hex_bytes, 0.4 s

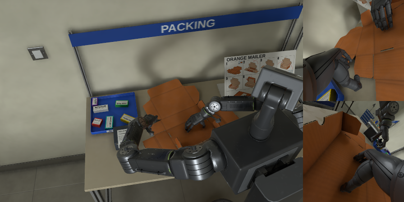R 186 1314 901, -3 100 0, -97 -2 -24, 81, tips 14 -9 103, 18 87 105, 4 90 105, -10 90 102, -23 88 86. L -56 1292 913, 9 99 15, -49 17 -85, 28, tips 13 -11 90, 13 -68 91, 5 -36 62, -8 -34 55, -18 -33 50. Base. Camera 1327, -4 76 65, 100 5 0

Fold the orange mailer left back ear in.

80080080080080080000080080080080080080080C7F28078008008008008008008007FF806800800800A5B800800800800800800800800800800800800800800800800800800
